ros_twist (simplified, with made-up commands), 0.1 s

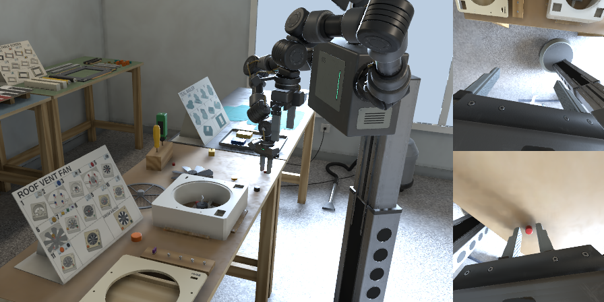R 221 -372 16, 0 0 -100, 49 -87 0, 30. L 398 316 456, 0 0 -100, -61 -79 0, 110. Base. Camera 807 1464 878, -20 -91 -38, -98 20 3

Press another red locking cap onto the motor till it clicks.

right_twist: {linear: {x: 0.000, y: 0.000, z: 0.000}, angular: {x: 0.00, y: 0.00, z: 0.00}}
right_gripper: {position: 0.000}
left_twist: {linear: {x: 0.000, y: 0.000, z: 0.000}, angular: {x: 0.00, y: 0.00, z: 0.00}}
left_gripper: {position: 0.110}
cmd_vel: {linear: {x: 0.000, y: 0.000}, angular: {z: 0.00}}
